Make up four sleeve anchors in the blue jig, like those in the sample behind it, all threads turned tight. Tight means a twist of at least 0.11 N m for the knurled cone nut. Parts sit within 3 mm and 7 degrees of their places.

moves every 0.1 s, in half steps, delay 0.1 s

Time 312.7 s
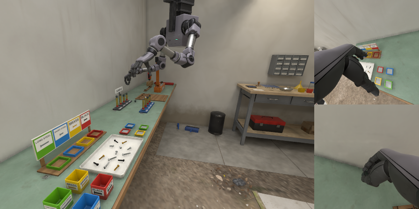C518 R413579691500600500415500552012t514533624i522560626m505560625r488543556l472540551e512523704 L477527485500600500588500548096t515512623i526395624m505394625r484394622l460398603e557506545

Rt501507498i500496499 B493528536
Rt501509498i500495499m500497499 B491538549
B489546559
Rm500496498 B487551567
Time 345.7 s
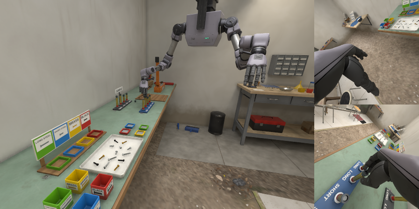C518 R475586579498600501511501401024t514527625i522566625m505566625r489540566l473538559e525517662 L614527434500600500553500585096t515512623i526395624m505394625r484394622l460398603e655506525

R499496497499388496500
R499498496499386496500
R501498496501388496500
R501496496501386496500
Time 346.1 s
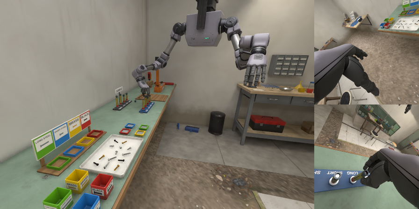C518 R475586579499600500581501441024t514527625i522566625m505566625r489540566l473538559e511515645 L614527434500600500553500585096t515512623i526395624m505394625r484394622l460398603e655506525

R501496496501394496500
R501496498503432497500
R501496498503476499500
hold
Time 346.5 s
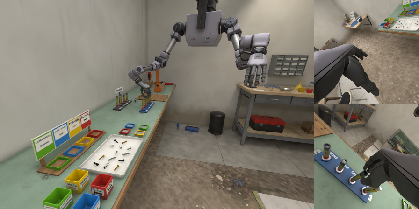C518 R475586579500600499600500498024t514527625i522566625m505566625r489540566l473538559e509513623 L614527433500600500553500585096t515512623i526395624m505394625r484394622l460398603e655506525

R500500500
Rt501503500i500499500m500499500
Rt501506500i500496500m500495500
hold
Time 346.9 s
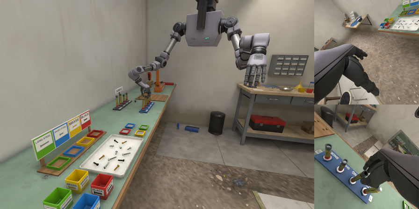C518 R475586579500600500600500499022t515529625i522566625m505565625r489540566l473538559e509513622 L614527434500600500553500585096t515512623i526395624m505394625r484394622l460398603e655506525

Rt500504500i500496500m500495500
Rt500501499i500500501m500499500
Rt501510497i500496499m500497498r500500499l500500499
Rt502519493i499492497m500493496r500500497l500500497
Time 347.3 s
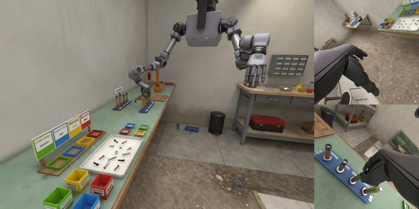C518 R475586579500600500600500499014t515532624i522563626m505561625r489540566l473538559e509513622 L614527434500600500553500585096t515512623i526395624m505394625r484394622l460398603e655506525

R501500498500506500500t502521492i499490496m500491496
R501500498500514500500t502519493i499490496r500500497l500500498
R500500500502532501500t502520493i499488496m500490496r500500497l500500498
R497500501502552501500t503520492l500500498
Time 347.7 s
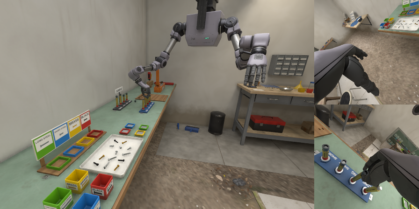C518 R475586578500600500600500491010t515536623i522562625m505560624r489540562l473538556e509513623 L614527433500600500553500585096t515512623i526395624m505394625r484394622l460398603e655506525

R497500503500578500500r500500497l500500498
R499500504499602502500t503519493m500491496l500501498
R501500504499614502500t503518493i499489496m500492496r500501497l500501498
R501500504498616499500
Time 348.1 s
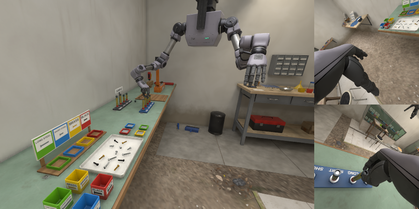C518 R474586579499600502575502434010t515536624i522562625m505559624r489540559l473539553e510514640 L614527434500600500553500585096t515512623i526395624m505394625r484394622l460398603e655506525

R501500503497618501500t502517494i499490497m500493497r500501498l500501498
R501500503497618501500r500501499
R504502501497618501500t502516494r500501499
R502500501499616504500r500502499l500501499
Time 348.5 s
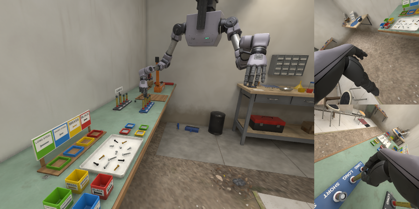C518 R475586579501600502509502400010t515535624i522562625m505559624r488541557l472540551e522516661 L614527434500600500553500585096t515512623i526395624m505394625r484394622l460398603e655506525

R504500501499612504500
R504500501499614502500
R503500499501614503500
R503500497503616503500
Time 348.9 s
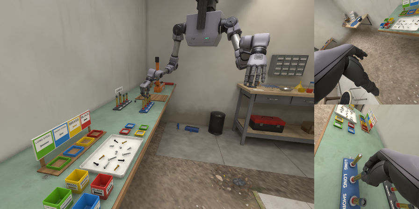C518 R475586580502600500424501435010t515535624i522562625m505559624r488543556l472540551e543521658 L614527434500600500553500585096t515512623i526395624m505394625r484394622l460398603e655506525

R503500497503614503500
R501500498501616503500
R501500498501616503500
R501500496504616501500
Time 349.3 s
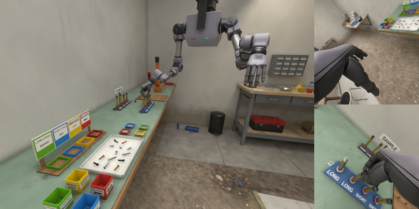C518 R475586580501600499401501515010t515535624i522562625m505559624r488543556l472540550e553524640 L614527434500600500553500585096t515512623i526395624m505394625r484394622l460398603e655506525

R501500496504616501500
R501500496502616501500
R501500498503616499500
R501500498503610499500
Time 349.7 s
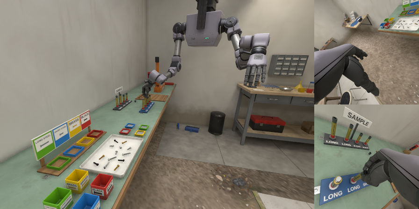C518 R476586579499600499447501585010t515535624i522562625m505559624r488543556l472540550e545523620 L614527433500600500553500585096t515512623i526395624m505394625r484394622l460398603e655506525

R500498500504574499500
R502498501503530497500
hold
hold
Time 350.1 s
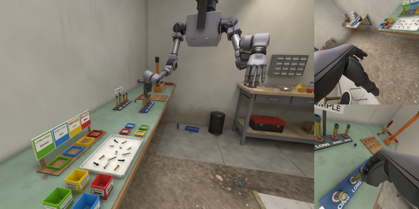C518 R476586579500600500488500599011t515535624i522562625m505559624r488543556l472540550e534518609 L614527434500600500553500585096t515512623i526395624m505394625r484394622l460398603e655506525

R498500499500498500500t502512496i499492497m500495498
R499500497500494500500t501505499i500497499m500498499
R498498499500486500500t500499500i500501500m500501500
R500498500500476500500
